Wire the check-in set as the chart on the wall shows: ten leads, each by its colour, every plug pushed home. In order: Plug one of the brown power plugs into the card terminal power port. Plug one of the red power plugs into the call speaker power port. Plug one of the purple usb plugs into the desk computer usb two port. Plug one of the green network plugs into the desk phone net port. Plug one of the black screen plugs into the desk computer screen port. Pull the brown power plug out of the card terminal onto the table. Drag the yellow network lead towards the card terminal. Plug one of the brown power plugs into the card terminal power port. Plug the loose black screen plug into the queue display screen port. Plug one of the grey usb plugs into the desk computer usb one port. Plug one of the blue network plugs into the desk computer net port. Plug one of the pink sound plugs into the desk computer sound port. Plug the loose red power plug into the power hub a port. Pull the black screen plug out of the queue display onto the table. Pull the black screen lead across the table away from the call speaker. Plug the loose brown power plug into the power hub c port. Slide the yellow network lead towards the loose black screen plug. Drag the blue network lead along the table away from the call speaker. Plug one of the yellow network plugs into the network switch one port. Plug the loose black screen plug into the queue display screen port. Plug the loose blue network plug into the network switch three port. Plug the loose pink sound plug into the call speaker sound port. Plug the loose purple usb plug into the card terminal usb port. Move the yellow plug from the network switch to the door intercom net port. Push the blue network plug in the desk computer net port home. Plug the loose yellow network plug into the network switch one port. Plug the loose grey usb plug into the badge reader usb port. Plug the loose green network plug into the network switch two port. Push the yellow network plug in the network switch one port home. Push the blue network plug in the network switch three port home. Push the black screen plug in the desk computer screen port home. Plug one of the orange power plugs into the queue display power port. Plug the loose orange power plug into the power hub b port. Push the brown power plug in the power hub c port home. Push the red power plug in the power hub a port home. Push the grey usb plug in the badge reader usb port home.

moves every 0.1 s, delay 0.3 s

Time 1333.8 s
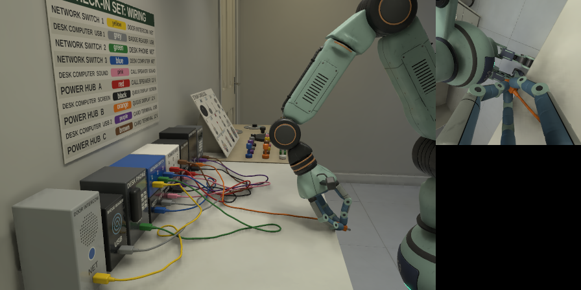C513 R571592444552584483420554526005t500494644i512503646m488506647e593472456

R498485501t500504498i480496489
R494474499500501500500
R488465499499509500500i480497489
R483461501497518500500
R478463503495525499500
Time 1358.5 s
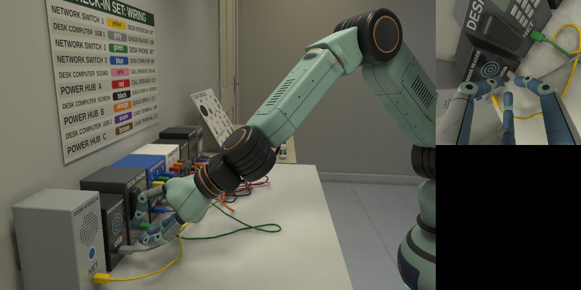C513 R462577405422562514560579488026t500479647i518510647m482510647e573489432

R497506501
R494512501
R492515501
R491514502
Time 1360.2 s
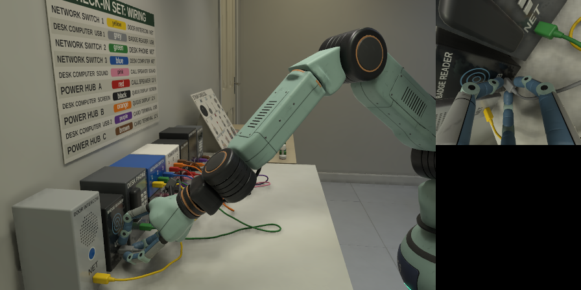C513 R455586407422561514560579488018t500484647i516509648m486508647e567497431

R500500500
Rt500508496i488494495m512493494
Rt500515491i479488488m521488487
Rt500520487i473485482m527484480
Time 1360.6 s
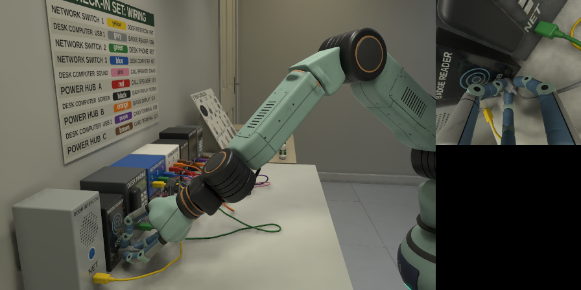C513 R455585407422561514560579488015t500490647i517509647m486508647e567497431

Rt500518488
Ri474488482m526486481
R500501499t500516490i474489483m526487481
hold
R500501499m527487481
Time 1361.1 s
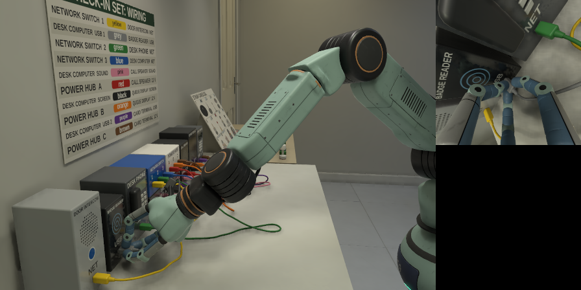C513 R455585407422561514560579488009t500493645i515506646m488506646e567497431

R499501499
R498501499
R497500499t500515491i473490483
R495500500
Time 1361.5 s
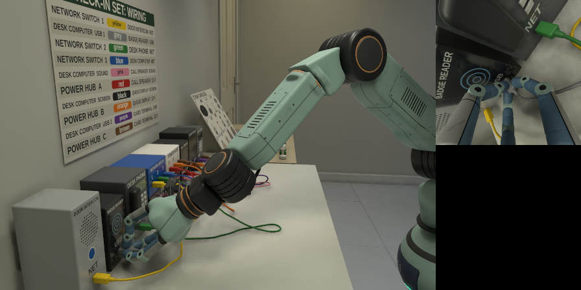C513 R455585406422561514560579488008t500494644i515506646m488506646e566497430

R494500500
R494501500
R494501500t500513492
hold
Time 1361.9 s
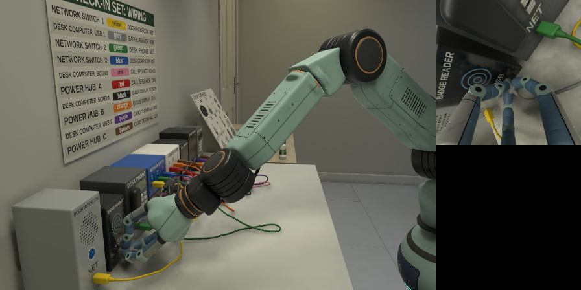C513 R454585406422561514560579488008t500495644i514508646m488507646e566498430

R495501501500500500500
Rt500511493m527487481
hold
Ri473489482
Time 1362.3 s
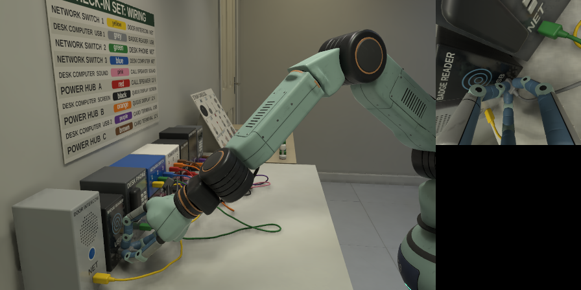C513 R454585406423562514561579489008t500495643i514508646m488507646e566498430

Rt500508496i479491488m521490487
R497501500t500503499i492497497m508496497
R498501500t500499500i501500500m499500500
R499501500t500497500i502501500m498501500
R500500500t500495500i504502500m496502500
R502498500t500486502i506504500m495504500
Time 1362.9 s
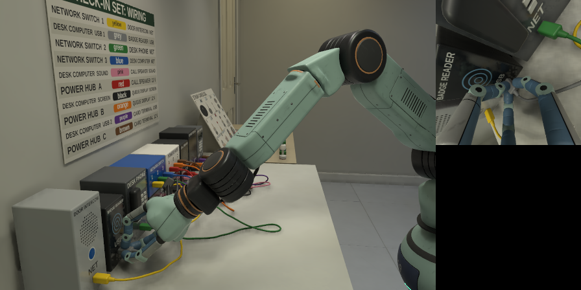C513 R454585406423562514561579488011t500494644i516509646m486508647e566498430

R503495500t500484502
R504492499t500490502i501501500m498501500
R506491499t500497501i498499500
R510487498
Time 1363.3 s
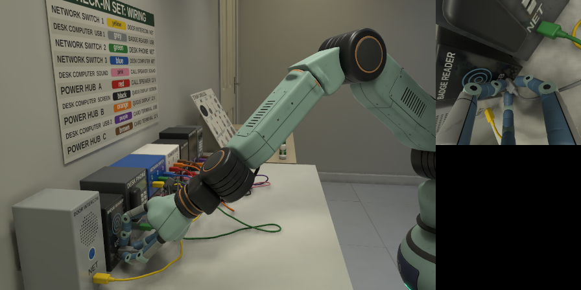C513 R455584406422562514560579488027t500482645i521512646m482511647e567497431

R514482497
R517478497
R521475497t500493500i505503500m495503499
R527470498t500484501i513508501m486508500
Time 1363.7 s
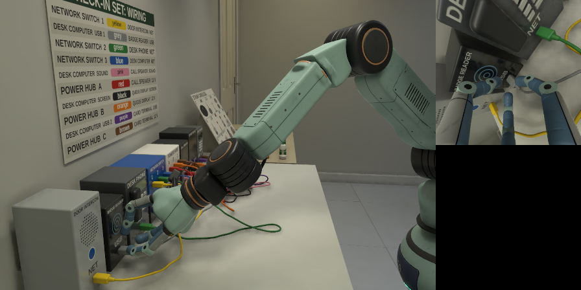C513 R459579405422561514560579488028t500479646i519511646m481511647e571492431

R534465498t500495500i505503500m495503500
R542463499t500488500i511507500m489506500
R545465500t500495500i505503500m496503500
R547468501t500484500i514508500m486508500
